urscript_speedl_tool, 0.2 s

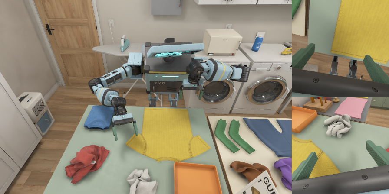R -118 750 591, 28 48 -83, -90 -16 -39, 110. L 274 659 819, 0 100 0, -100 0 6, 110. Base. Camera 869, -1 62 78, 100 1 0

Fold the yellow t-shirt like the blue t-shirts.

speedl(in_tool([-0.077, -0.080, 0.050, 0.03, -0.83, 0.70]), a=5) # right
rq_move(0) # right
speedl(in_tool([0.000, 0.000, 0.000, 0.00, 0.00, 0.00]), a=5) # left
rq_move(0) # left
set_base([0.000, 0.000, 0.00])
